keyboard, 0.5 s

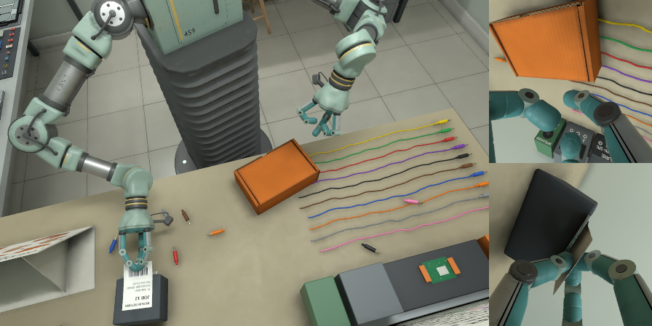R -343 859 178, 10 25 -96, 3 -97 -25, 0, tips 0 -4 146, 6 6 144, -4 6 146. L 152 754 517, -30 90 -32, 58 44 68, 9, tips 0 0 147, 16 -10 108, -16 -9 108. Base. Camera 944, -6 87 49, 100 7 0

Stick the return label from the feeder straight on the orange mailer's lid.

R> d11 r50 w34 i2 q1 z44 L> a42 f33 s43
